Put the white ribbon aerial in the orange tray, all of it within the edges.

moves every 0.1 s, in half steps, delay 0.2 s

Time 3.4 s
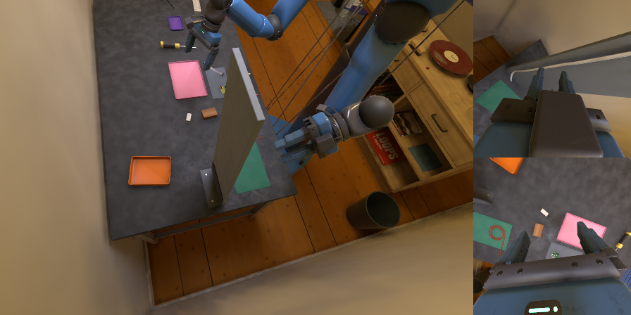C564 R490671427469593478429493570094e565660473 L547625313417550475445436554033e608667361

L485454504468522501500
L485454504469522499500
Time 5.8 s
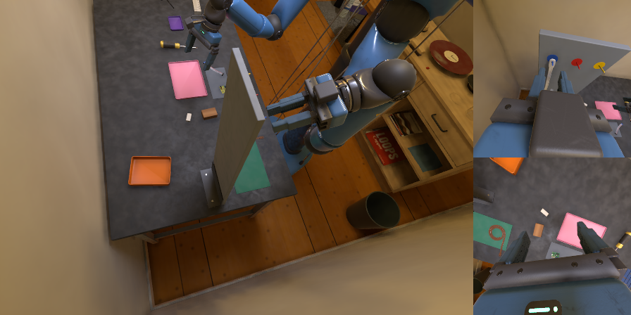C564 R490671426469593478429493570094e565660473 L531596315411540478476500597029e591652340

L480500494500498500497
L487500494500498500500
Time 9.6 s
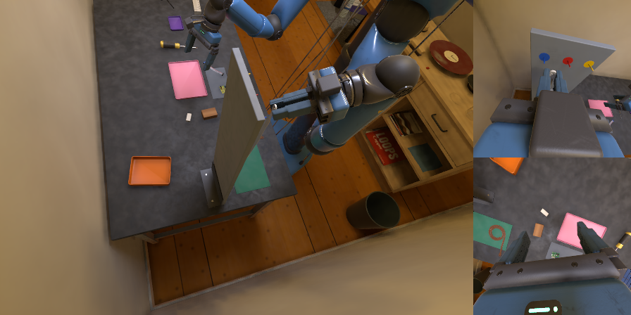C564 R490671426469593478429493570094e565660473 L534594322408538488485494599012e593651338

L498500542514526504500
L498498547516528506500
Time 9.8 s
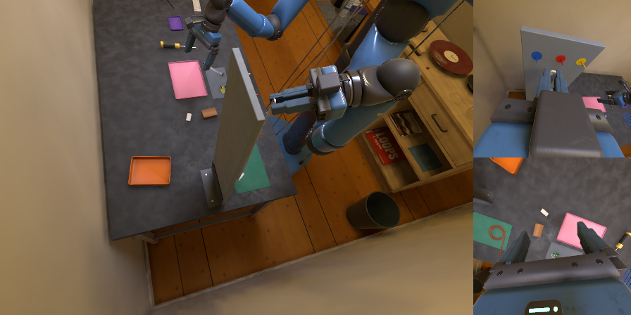C564 R490671426469593478429493570094e565660473 L533594326407536498494490599012e594652338

L498498549516530506500
L496498553515530503500
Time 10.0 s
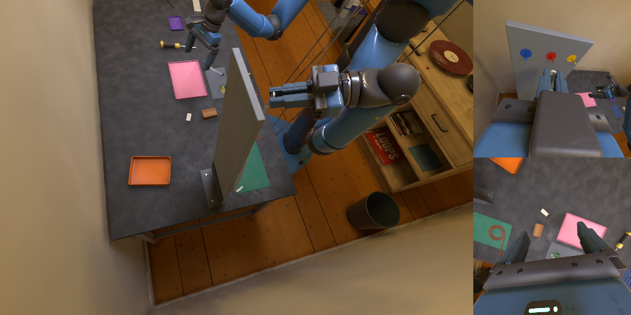C564 R490671426469593478429493570094e565660473 L533594331407534509504484599012e595653339

L493498553516528501500
L486498553514524500500
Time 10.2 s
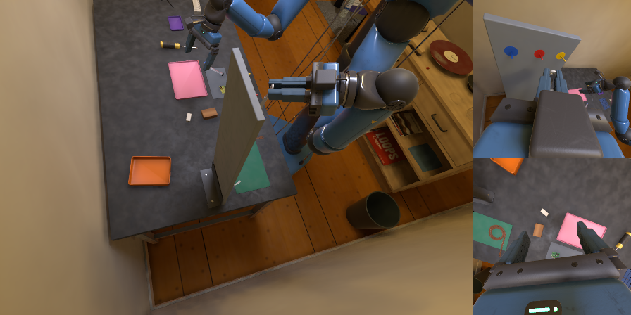C564 R490671426469593478429493570094e565660473 L533594336408532522515478596012e595653339

L479500556510518499500
L471500555508512498500
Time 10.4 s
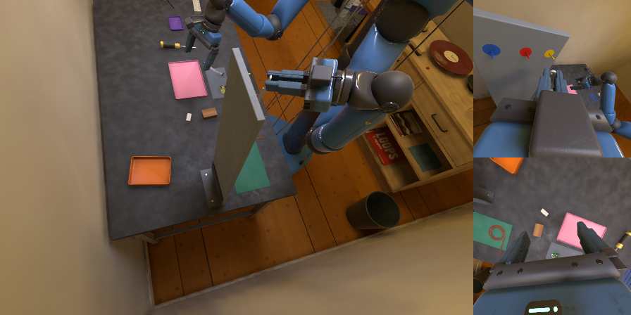C564 R490671426469593478429493570094e565660473 L532594342410531532524473593012e594654340

L463500555504506498500
L455500557502500497500
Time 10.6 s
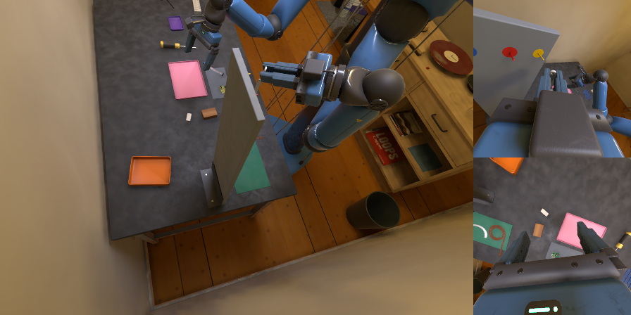C564 R490671426469593478429493570094e565660473 L528594348412530537528470591012e590654343

L451502556501494496500
L442502555496488495500
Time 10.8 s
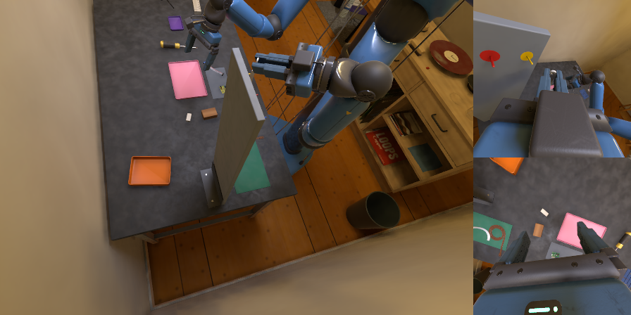C564 R490671426469593478429493570094e565660473 L524594354413531538528469591012e586654346

L434502555493484496500
L424502555492478494500
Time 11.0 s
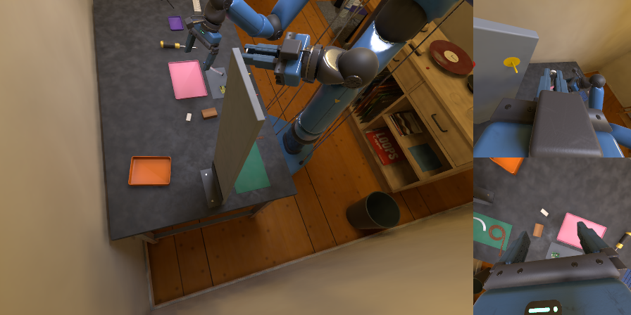C564 R490671426469593478429493570094e565660473 L517595360412533534524469592012e580654351

L420502555488472492500
L421504550487470491500
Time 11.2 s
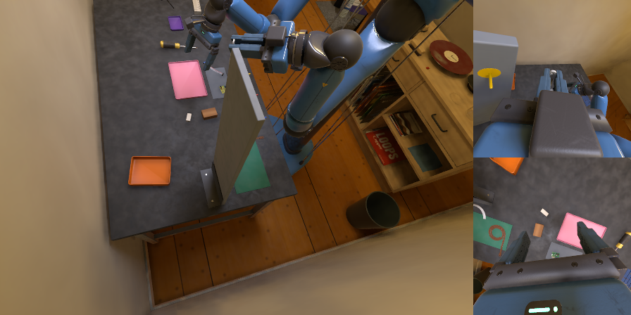C564 R490671426469593478429493570094e565660473 L509595367410536526516471594012e573653358

L423504540488468492500
L429504527488466492500
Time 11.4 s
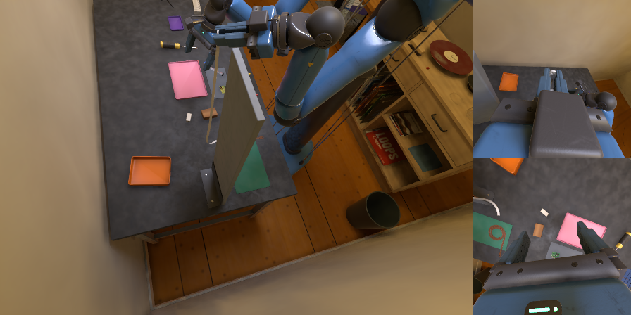C564 R490671426469593478429493570094e565660473 L500596372409540515505476597012e565651368

L435502514487466491500
L442504500487468491500
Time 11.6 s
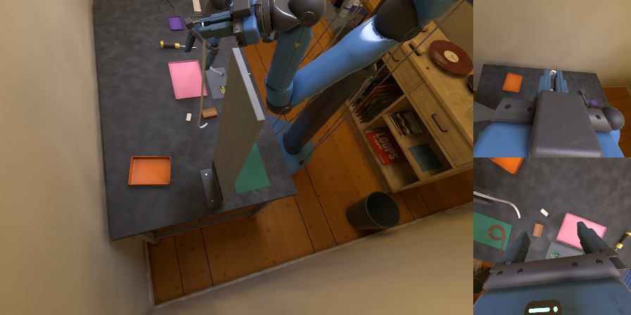C564 R490671427469593478429493570094e565660473 L492596376410543502492480598012e560649377

L448504487487468491500
L455504474485468490500
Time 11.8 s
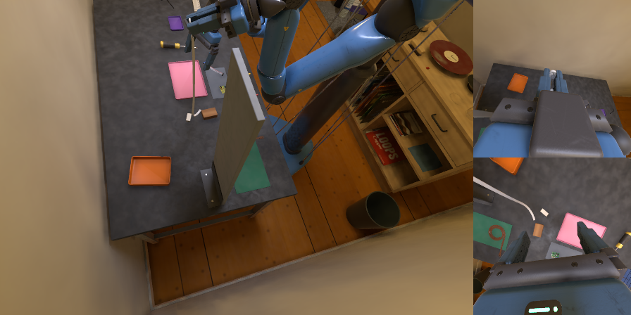C564 R490671427469593478429493570094e565660473 L486597376412546489480485597012e557647384

L462504463482468491500
L468506450482468491500
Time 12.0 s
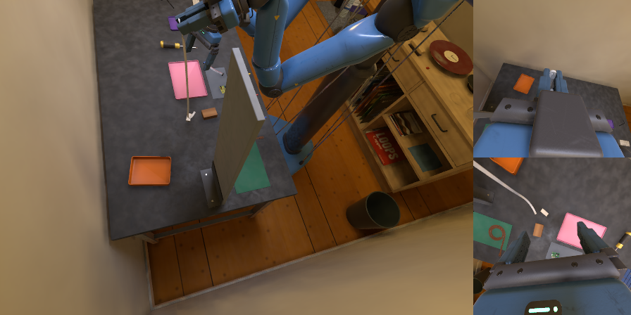C564 R490671426469593478429493570094e565660473 L481597374416548476468491594012e554645388

L473506439484468492500
L477506430484468492500
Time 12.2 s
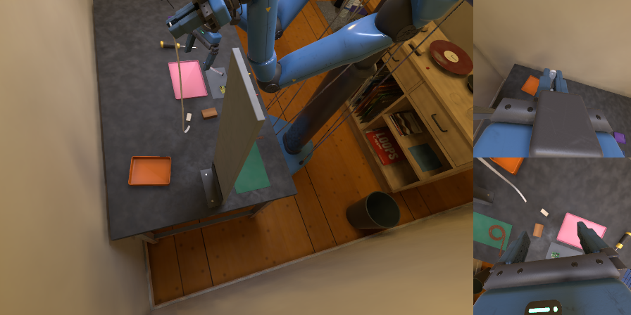C564 R490671427469593478429493570094e565660473 L477598369421549463457498590012e552643390

L481508425483468489500
L481510425483466489500
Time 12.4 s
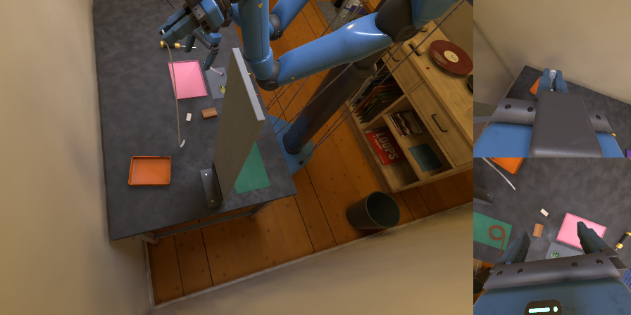C564 R490671427469593478429493570094e565660473 L474598362427549452447505585012e551642390

L479512431483466489500
L476512438485468490500
